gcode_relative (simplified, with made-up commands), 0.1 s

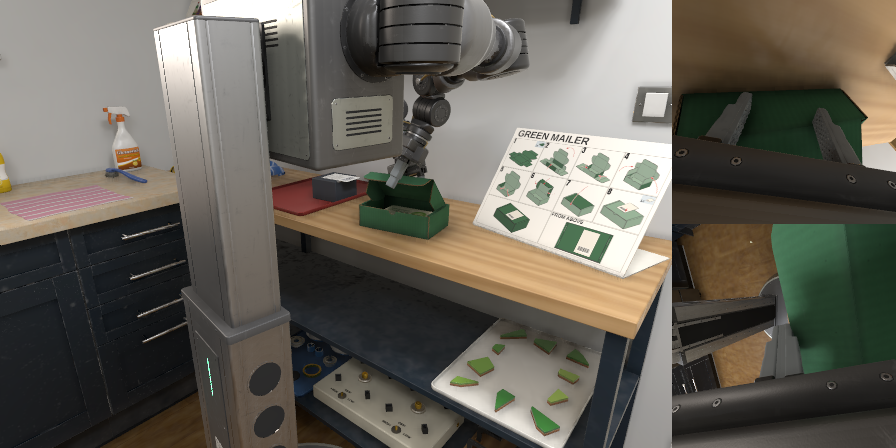R 405 127 150, -47 19 -86, 87 25 -42, 0. L 565 200 56, -14 -42 -90, 26 -89 37, 69. Base. Camera -388 -677 429, 57 75 -33, 79 -61 -3

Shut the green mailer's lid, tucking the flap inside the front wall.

T1 G91 G1 X0.5 Y0.2 Z-7.8 A0.2 B-1.5 C0.0 S0.0
